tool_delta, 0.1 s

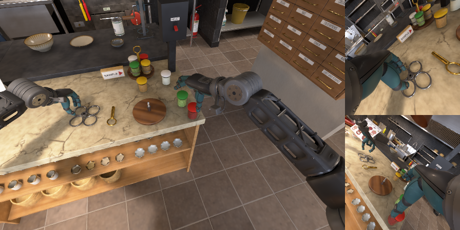R 57 427 421, -23 94 25, -64 -34 69, 96, tips 15 -12 123, 24 105 124, 6 106 125, -10 40 66. L -434 540 465, 0 100 0, 6 0 -100, 37, tips 15 -21 124, 24 -72 126, 6 -73 125, -10 -40 66. Head 16 52. Camera 627, 0 78 62, 100 0 0

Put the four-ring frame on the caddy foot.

R500500500t500500500i499500500m500500500r500500500 L501498502500500500499t500500500i500500500m500500500r500500500
